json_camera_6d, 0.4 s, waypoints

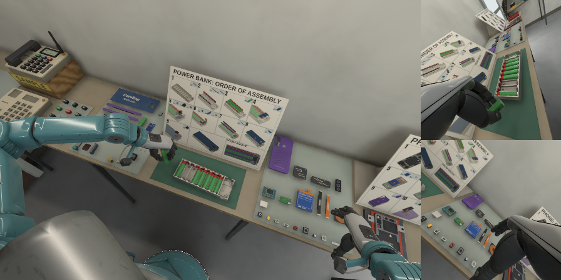R 351 261 579, -5 52 86, 33 -80 50, 96, tips 15 -12 123, 21 106 124, 4 106 125. L -166 64 755, -4 57 82, -94 26 -22, 14, tips 15 -33 124, 21 -61 126, 4 -61 126. Base. Camera 1620, 5 -52 -86
{"right": {"position": [0.351, 0.261, 0.579], "rotation": [-0.943, -0.306, 0.133, 0.330, -0.801, 0.500], "gripper": 0.096, "thumb": [0.015, -0.012, 0.123], "index": [0.021, 0.106, 0.124], "middle": [0.004, 0.106, 0.125]}, "left": {"position": [-0.166, 0.064, 0.755], "rotation": [0.339, 0.779, -0.527, -0.940, 0.260, -0.221], "gripper": 0.014, "thumb": [0.015, -0.033, 0.124], "index": [0.021, -0.061, 0.126], "middle": [0.004, -0.061, 0.126]}, "base": [0.000, 0.000, 0.000]}

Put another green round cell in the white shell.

{"right": {"position": [0.351, 0.261, 0.579], "rotation": [-0.943, -0.306, 0.132, 0.330, -0.801, 0.500], "gripper": 0.096, "thumb": [0.015, -0.012, 0.123], "index": [0.021, 0.106, 0.124], "middle": [0.004, 0.106, 0.125]}, "left": {"position": [-0.092, 0.108, 0.751], "rotation": [-0.246, 0.774, -0.583, -0.967, -0.240, 0.088], "gripper": 0.000, "thumb": [0.015, -0.043, 0.122], "index": [0.020, -0.054, 0.124], "middle": [0.004, -0.058, 0.124]}, "base": [0.000, 0.000, 0.000]}
